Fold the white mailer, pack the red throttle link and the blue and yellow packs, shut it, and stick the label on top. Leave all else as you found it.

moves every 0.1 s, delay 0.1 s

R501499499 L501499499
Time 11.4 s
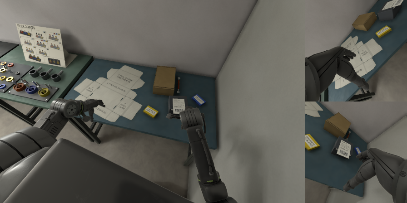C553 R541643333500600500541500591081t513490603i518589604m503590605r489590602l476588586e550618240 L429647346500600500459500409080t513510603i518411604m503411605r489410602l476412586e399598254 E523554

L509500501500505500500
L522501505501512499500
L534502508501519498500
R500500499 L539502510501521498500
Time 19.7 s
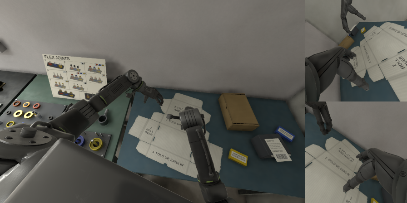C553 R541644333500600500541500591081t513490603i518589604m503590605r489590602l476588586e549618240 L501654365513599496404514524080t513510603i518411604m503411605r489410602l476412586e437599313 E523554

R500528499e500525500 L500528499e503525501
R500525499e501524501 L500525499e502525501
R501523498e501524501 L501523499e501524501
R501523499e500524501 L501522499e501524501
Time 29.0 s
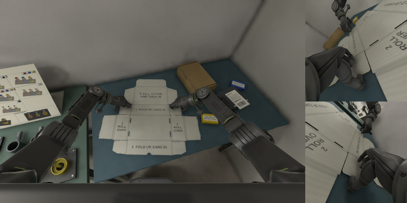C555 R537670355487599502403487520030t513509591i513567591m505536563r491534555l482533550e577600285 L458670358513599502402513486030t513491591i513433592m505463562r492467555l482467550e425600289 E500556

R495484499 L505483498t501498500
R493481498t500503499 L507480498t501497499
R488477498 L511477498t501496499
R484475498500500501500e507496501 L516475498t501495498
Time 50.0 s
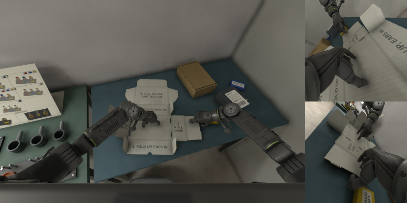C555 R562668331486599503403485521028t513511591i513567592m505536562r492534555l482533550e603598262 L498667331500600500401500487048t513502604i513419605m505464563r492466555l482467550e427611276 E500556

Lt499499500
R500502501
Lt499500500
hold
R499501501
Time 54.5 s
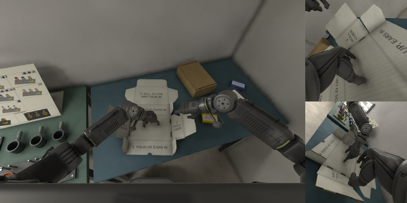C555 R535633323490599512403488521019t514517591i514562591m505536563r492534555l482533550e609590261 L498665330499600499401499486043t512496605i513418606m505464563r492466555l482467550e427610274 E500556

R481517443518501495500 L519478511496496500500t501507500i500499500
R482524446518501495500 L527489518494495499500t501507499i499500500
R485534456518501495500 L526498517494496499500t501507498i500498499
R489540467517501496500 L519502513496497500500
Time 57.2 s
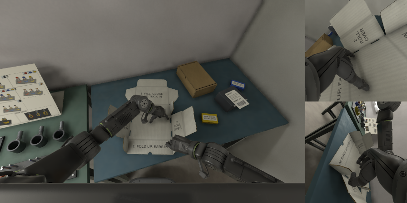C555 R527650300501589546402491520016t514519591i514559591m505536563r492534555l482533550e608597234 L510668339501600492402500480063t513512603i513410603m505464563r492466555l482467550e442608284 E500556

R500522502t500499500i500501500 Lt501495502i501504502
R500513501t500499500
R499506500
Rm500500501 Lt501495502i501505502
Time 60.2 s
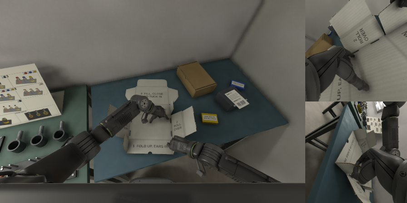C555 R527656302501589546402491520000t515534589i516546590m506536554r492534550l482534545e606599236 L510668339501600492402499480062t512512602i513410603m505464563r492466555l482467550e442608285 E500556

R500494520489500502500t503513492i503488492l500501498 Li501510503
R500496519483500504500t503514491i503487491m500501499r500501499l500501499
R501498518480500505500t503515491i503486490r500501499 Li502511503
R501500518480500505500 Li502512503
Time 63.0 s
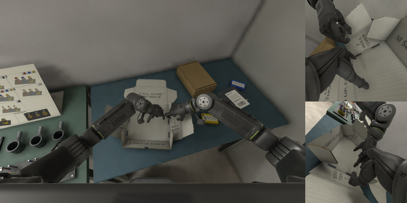C555 R527648333491600496402492520017t513519591i514561591m506536560r491534552l482533547e598596272 L504660334499600498402498480057t513510604i513417606m505464563r492466555l482467550e433609280 E500556

R501497561505492494500r500500502l500500501 L500502450516504503500e480513457
R502509561506492494500l500500501 L519507459514504503500i500496499
R503514548505493495500r500500501 L524512475510503502500
R502511527 L516517488
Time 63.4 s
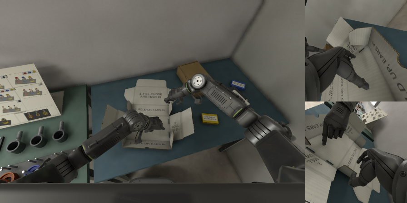C555 R529648355498600501400498509018t513518591i514561591m506536562r491534555l482533549e587593288 L505661319495598517401498485059t513510603i513414605m505464563r492466555l482467550e425613266 E500556

Rl501500501 L506522496
R500501501 L501526498
L499523498
Rl500499500
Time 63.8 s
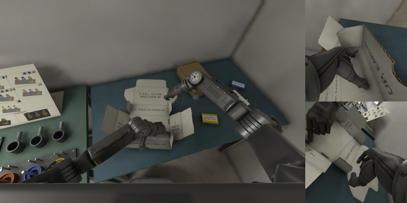C555 R529650359500600503400500507018t513518591i514561591m506536562r491534555l482533550e581592292 L508668318496598520401498486060t513510603i512410603m505464563r492466555l482467550e428615263 E500556

Lt501500500
hold
L497512501t504500500i505501501
hold
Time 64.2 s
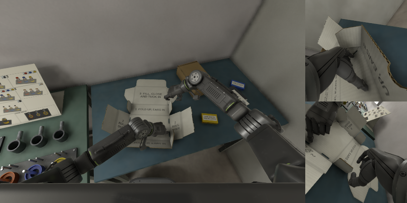C555 R529650360500600503400500507018t513518591i514561591m506536562r491534555l482533550e580592294 L508668318496598521401499486061t510511603i510410603m505464563r492466555l482467550e428616264 E500556

R497506500t501505500i500495500 Li505501501
R493517499500501500500 Lt505499501i506501501
R491523499500502500500t500503499i500497499
R493522499t500499500i500501500 Li506501501
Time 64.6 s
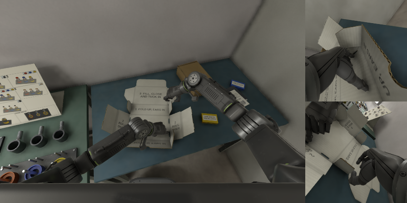C555 R527653360500600503400500508012t514522591i514557591m506536562r491534555l482533550e579593294 L508668319496598521401499485061t511511603i511411603m505464563r492466555l482467550e428616264 E500556

R496515500 Lt505498500i506501501
R499508500
Lt505498500i506502501
Lt507498501i507502501
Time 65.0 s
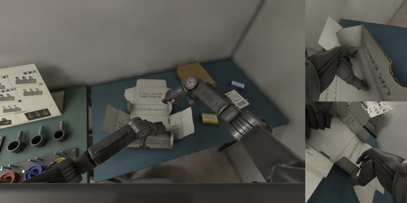C555 R526658360500600503400500509015t514520591i514559591m506536562r491534555l482533550e575595294 L508668319496598521401500485062t511511602i511411603m505464563r492466555l482467550e429615264 E500556

Rt500501500i500499500 Lt506498501
Rt501507498i501494498m500500499r500500499l500500499 Lt506497501
Rt500502500i500499500m499500500r500499500l501500500
Rt501507498i501494498m500500499r500500499l500500499 Lt506497501
Rt500499501i500501502m500500501r500500501l500500501 Lt506496501
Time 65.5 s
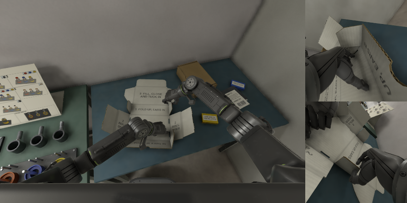C555 R526658360500600503400500509009t515524590i515555590m505536562r492534555l482533549e576595293 L508668319497598521401500485062t512511602i512411604m505464563r492466555l482467550e428615264 E500556

Rt500498500i500500501 Lt508496500i507503501
Rt500504499i501495499m500500499r500500499l500501500 Lt505496501
R501500500t500501500i500499500m500501500r500500499l501500500
Rt501506498i501494498m500500499r500500498l501500499 Lt504496501
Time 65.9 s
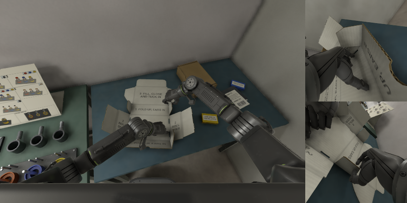C555 R526658360500600503400500509007t515525590i515553591m505536562r492534555l482533550e576595293 L508668319497598521401500486061t513511602i513411604m505464563r492466555l482467550e428615264 E500556

Rt500499501i500499501m500500501r500500501l500500501 Lt503496501
Rt500501500i500499500r500500501 Lt502496501
Rt501506498i501494498m500500499r500500499l500500499 L498512498499500503500t504496501
Rt500499500i500500501m500500501r500500501l501500500 Lt501496501i507503501
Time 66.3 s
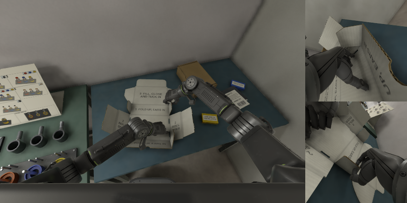C555 R527658360500600503400500509003t515527590i516550591m505536562r492534555l482533550e576595293 L508668319498598521401501485061t512511602i513410603m505464563r492466555l482467550e428615264 E500556

Rt500504499i500496499m500500499r500500499l500500499 Lt505496501i507503501
Rt501509496i501492496m500500498r500500498l500500498 Lt503496501
Rt502517491i503485490m500500497 Lt505496502i507502501
Rt501513492i502489493m500500497r500500498l501500498
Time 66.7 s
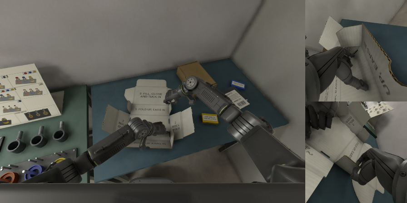C555 R527658360500600503400500509000t515532589i516545589m505537561r492534554l482533549e576595293 L508668319498598521401501485061t512511601i513410603m505464563r492466555l482467550e428615264 E500556

Rt501512494i502490495m500500497r500500498l501501498 Lt503496501
R500499499t501511495i502491495r500500498 Lt504496501i507501500
R499497496m500500497r500500498l500500498
R499495492t500506497i501494497r500500498l500500498 Li507501500
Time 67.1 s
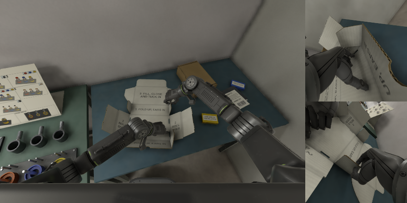C555 R526658360500600503400500509000t515532589i516545590m505537557r492534551l482534546e576595293 L508668319497598521401501485061t512511602i513410603m505464563r492466555l482467550e428615264 E500556

R499492487500501500500t501506497m500500498r500500498 Li507501500
R499490481500502500500t501508495i501493495m500500498r500501498l500501498
R499490479503502500500t502509494i502491494 Lt503496501i507500500
R500492480507502499500t502511493i502489492m500501498r500501499 Lt504496501i507500500
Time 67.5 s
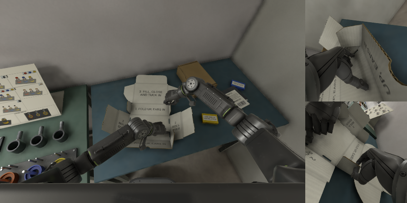C555 R526656356500600504401500510000t514533589i516545591m506537555r492534549l482534544e580595290 L509668318498598521401501485061t512511602i513410603m505464563r492466555l482467550e428615263 E500556

R500495483513501499500t503513492i503488491r500501499l500501499 Li506500500
R499497484518501498500t503514491i503486490 Lt501496501i506500500
R499498485522501498500t504515490i503486489 Li506500500
R499500485523501498500t504517489i504484488r499501499 Lt503496502i506500500
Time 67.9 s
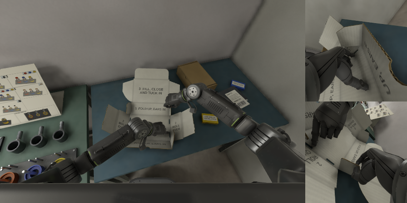C555 R526653351503598518401500512000t514533589i516545591m506538553r492535547l482535543e588597282 L508668318497598521401501485061t512511601i514410603m505464563r492466555l482467550e428615264 E500556

R499501485522501498500
R500501484519501498500 Lt504496502i505500500
R499503482513501499500 Lt504497501i505499500
R499506478506501499500 Lt502496501
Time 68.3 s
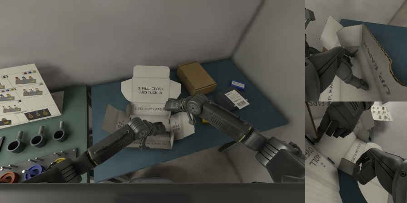C555 R525653347506590543401500514000t514533590i516545591m506538553r491536547l482535542e594600273 L508668319497598521401500485061t512510602i514410603m505464563r492466555l482467550e428615264 E500556

R499509475500502500500 Lt501496501
R500513474496502500500 Lt504497501i505500500
R500515478495502500500 Lt503497501
R500517484496501500500
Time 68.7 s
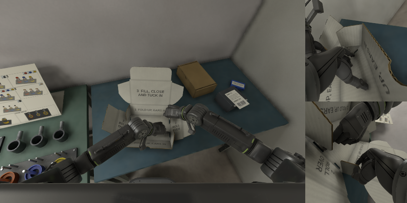C555 R525655339507588547401500516000t513533590i516545591m506538553r491536547l482535542e596602266 L508668319497598521401500485061t512510602i513409603m505464563r492466555l482467550e428616264 E500556

R500519492497501500500 Lt504497501i504500500
R501521498
R502519503
Li505501500
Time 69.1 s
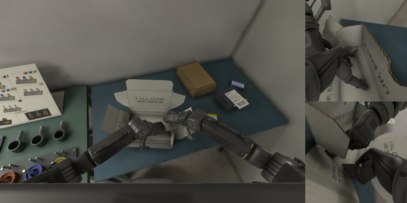C555 R524660335507590544401500517000t514533589i516545590m506538553r491536547l482535542e595604264 L508668319497598521401500485061t511510602i513409603m505464563r492466555l482467550e429616265 E500556

Ri504484490 Lt506497501
hold
hold
L498501501i506501501
L498492501
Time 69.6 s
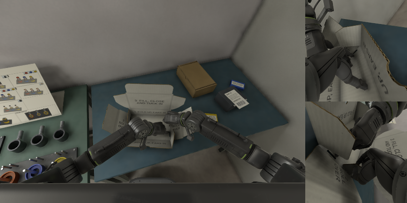C555 R524661335507590544401500517000t515532589i516545590m506538552r491536547l482535542e595604264 L508668319496598521401499485060t510509602i512408603m505464563r492466555l482467550e429616265 E500556

L499483501i506502501
L500476501t500494503i500504501
L499474501500498498500t497494500i496507501
L498475502501494494500i496509495
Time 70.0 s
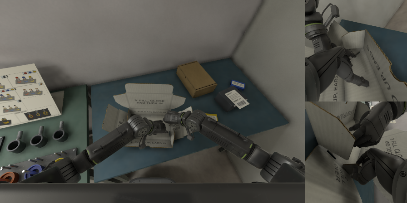C555 R524661335507590544401500517000t515532589i516545590m506538552r491536547l482535542e595604263 L508662318495598521401498485052t515504604i516415605m505464563r492466555l482467550e427615265 E500556

L497476503502490490500t498498497i497502499
L497475504502487487500t499497495i499500496
L496475505503486485500t500493498i500504499
L495475506503485485500t501483500i501519499m500500498r500500498l500500499
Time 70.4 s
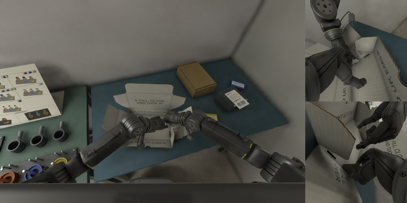C555 R524661335507590544401500517000t514532589i516545590m506538552r491536547l482535542e595604264 L507653319505597523404511473043t513498601i512421604m505464563r492466555l482467550e424615261 E500556

L495475508503485485500t500501498i500501496m500500499r500500501l500500501
L495474509503485485500t500496500i500504500m500500499r500501500l501500500
L495474511503485485500t500508498i500491497m500500501r500500501l501500501
L495474512503486485500t500499499i500502499m499500500l500500499
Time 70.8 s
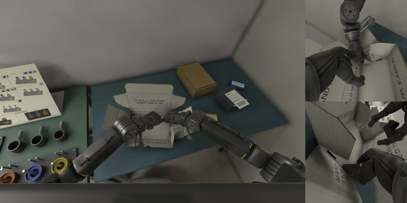C555 R524661335507590544401500517000t514532589i516545590m506538552r491536547l482535542e595604264 L506643322519594528415530457033t513492601i513429602m505464561r492466555l482467550e423616253 E500556

L494475513503486485500t501490499i501510498m500500498r500500498l500500498
L495476514503485485500t498504499i500496499m500500501r500500501l500500501
L496477514503485485500m500500501r500500501l500500501
L497479515503485485500i499491499
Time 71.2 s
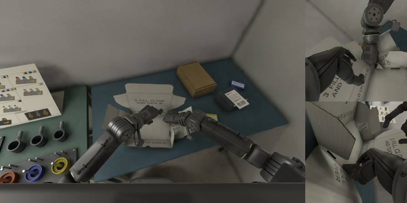C555 R524661335507590544401500517000t514532589i516545590m506538552r491536547l482535542e595604264 L504633327530588535431546444033t512492600i513429600m505464562r492466555l482467550e425618246 E500556

L498480516503485485500t501503499
L500482518503485486500t500501500
L501487521502488489500e519504499
L501493526501493493500t501500500e506501516
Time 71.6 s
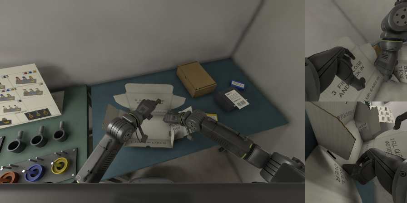C555 R524661335507590544401500517000t514532589i516545590m506538552r491536547l482535542e595604264 L504626333539581545452559435041t512498599i512424599m505464562r492466556l482467550e433620240 E500556

L501498533501497497500e496499532
L501501540e497497539
L501504543e499496541
L502506542e502495538
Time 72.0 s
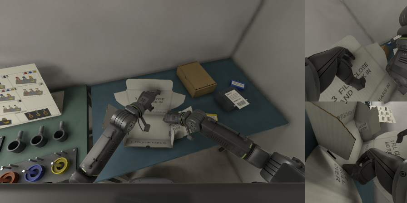C555 R524661335507590544401500517000t514532589i516545590m506538552r491536547l482535542e595604264 L505625345540579547458561433041t513498599i513424599m505464562r492466556l482467550e434620249 E500556

L501508533e502495529
L501506521t500498497i500501497e502496517
L500502500t500493492i500506492
L500497480t500489492i500510493
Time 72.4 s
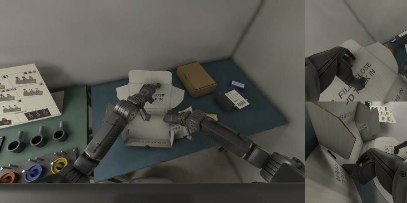C555 R524661335507590544401500517000t514532589i516545590m506538552r491536547l482535542e595604263 L505627355540579547458561434038t513496597i513427597m505464562r492466556l482467550e435618260 E500556

L498493461t500490495i500510496
L495493451499501501500t500497499i500501499
L487496452499505504500t501491498i501507498m500500499r500500498l500500499
L480501459498510509500t502484496i502513495m500500497l501500498
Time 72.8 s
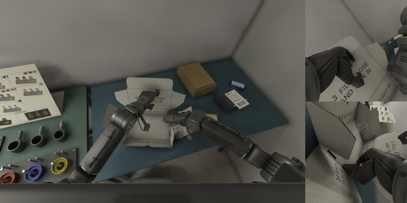C555 R524661335507590544401500517000t514532589i516545590m506538552r491536547l482535542e595604264 L504624341540579547457561434024t513486591i513436591m505464562r492466556l482467550e433620250 E500556

L472506466498513512500t500501500i500501501m500500501r500500501l501500500
L468508471498515513500t500504501i500498502m500500501r500500501
L465510475498516513500i499494502m500500502r500500501l500500501
L463512478497516513500
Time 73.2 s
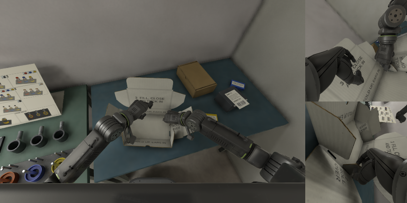C555 R524661335507590544401500517000t514532589i516545590m506538552r491536547l482535542e595604264 L494626329535585540439553441017t514482590i514441591m505464562r492466555l483467550e416615246 E500556

L460514479497516514500
L458516479497516515500
L458519480497516515500
L459524482497517515500
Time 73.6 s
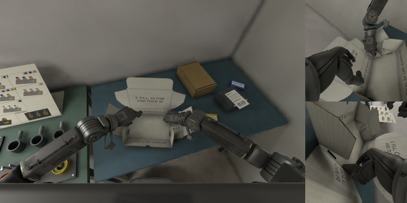C555 R525661335507590544401500517000t514532589i516544590m506538552r491536547l482535542e595604264 L479631321526591532421539454019t514483590i514438591m505464562r492466555l482467550e394600250 E500556

L462530485497517515500
L467533488497516514500
L479525493498510510500
L490513498499505505500
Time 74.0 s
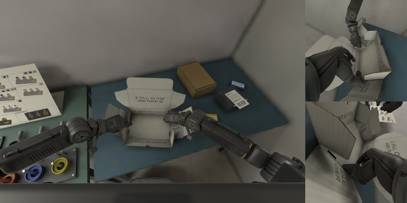C555 R525661335507590544401500517000t514532589i516544590m506538552r491536547l482535542e595604264 L466642315515595525407523470019t514483590i514438591m505464562r492466555l482467550e383585255 E500556

hold
hold
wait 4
L501501502
hold
